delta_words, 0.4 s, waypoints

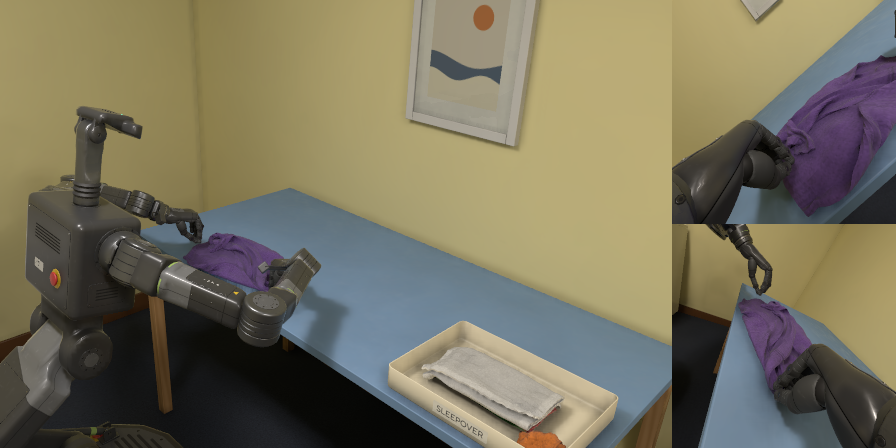R -151 918 1635, -24 94 24, -30 -31 90, 0, tips 14 39 125, 22 48 125, 2 48 126, -13 47 121, -28 49 109. L -420 875 1864, 28 94 18, -79 34 -51, 0, tips 13 -45 123, 22 -51 125, 3 -51 125, -12 -51 121, -28 -53 109. Base. Camera 1721, 1 40 92, 100 -3 0

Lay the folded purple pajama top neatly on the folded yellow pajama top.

R right 0t505534484i497482491m503490494r500501500l500501500 L right 3 near 14 tipnear 1 tipleft 1 open 18t500519501i500485502m499485502r500487500l499487501 B500500500
